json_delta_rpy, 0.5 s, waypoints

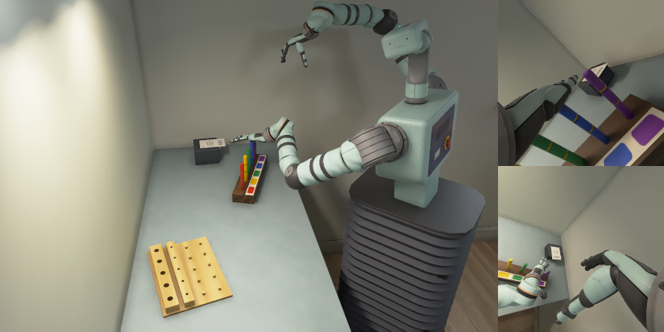R 491 19 496, 0 0 -100, 100 0 0, 81, tips 13 -10 103, 18 89 104, 3 90 105. L 648 88 102, 30 8 -95, -88 -36 -31, 25, tips 47 -87 62, 22 -120 81, 4 -129 86. Base. Camera -313 1270 934, 55 -66 -51, -78 -63 -2

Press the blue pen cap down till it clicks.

{"right": {"position": {"x": -1.9, "y": 0.6, "z": 0.2}, "rotation": {"roll": 0.1, "pitch": 0.1, "yaw": 0.0}}, "left": {"position": {"x": 0.3, "y": -0.1, "z": -21.4}, "rotation": {"roll": -0.3, "pitch": -0.2, "yaw": -0.1}, "thumb": {"thumb_x": -0.1, "thumb_y": -0.1, "thumb_z": -0.1}, "index": {"index_x": 0.0, "index_y": 0.0, "index_z": -0.1}, "middle": {"middle_x": 0.1, "middle_y": -0.1, "middle_z": -0.1}}}
